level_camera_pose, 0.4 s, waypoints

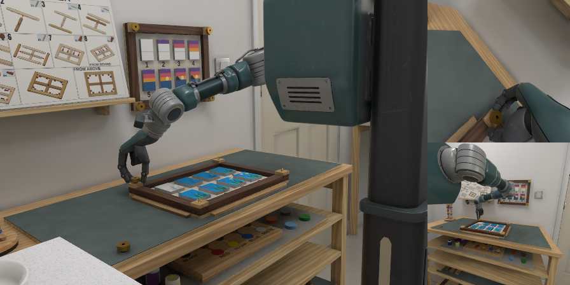R -225 293 1048, 1 100 0, -92 1 40, 29, tips 15 24 125, 24 68 125, 6 68 125, -10 41 61, -22 39 56. Base. Camera 357, -1 19 98, 100 4 0
R444573512501600500408501540029t500500500i500500500m500500500r500500500l500500500 B500500500

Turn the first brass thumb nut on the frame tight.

R443573512501600500402500480028t500501500r500499505l500500503
